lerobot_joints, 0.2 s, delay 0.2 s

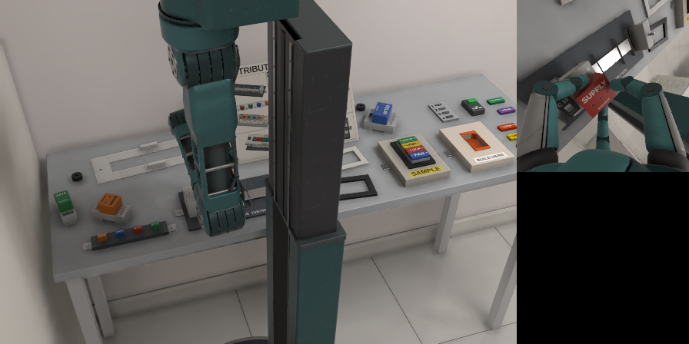R joints 87 -12 121 -12 -76 143, -9 -278 119, -56 1 -83, -40 87 29, 42, tips 0 -33 152, 18 11 149, -29 17 152. Torso joints 834. Base. Camera 269 960 1159, -22 -74 -64, -95 30 -2
{"j1.pos": 87.0, "j2.pos": -12.4, "j3.pos": 121.5, "j4.pos": -11.7, "j5.pos": -76.0, "j6.pos": 142.7, "grip.pos": 29, "thumb_x.pos": 0.0, "thumb_y.pos": -33.0, "thumb_z.pos": 152.3, "index_x.pos": 18.4, "index_y.pos": 10.6, "index_z.pos": 149.0, "middle_x.pos": -29.4, "middle_y.pos": 17.0, "middle_z.pos": 152.3, "t1.pos": 834.4, "forward.pos": 0.0, "left.pos": 0.0, "turn_left.pos": 0.0}

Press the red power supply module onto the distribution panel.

{"j1.pos": 84.7, "j2.pos": -12.0, "j3.pos": 123.6, "j4.pos": -14.3, "j5.pos": -78.8, "j6.pos": 143.1, "grip.pos": 19, "thumb_x.pos": 0.0, "thumb_y.pos": -24.3, "thumb_z.pos": 149.9, "index_x.pos": 18.1, "index_y.pos": 10.5, "index_z.pos": 148.8, "middle_x.pos": -18.3, "middle_y.pos": 10.9, "middle_z.pos": 149.0, "t1.pos": 834.4, "forward.pos": 0.0, "left.pos": 0.0, "turn_left.pos": 0.0}
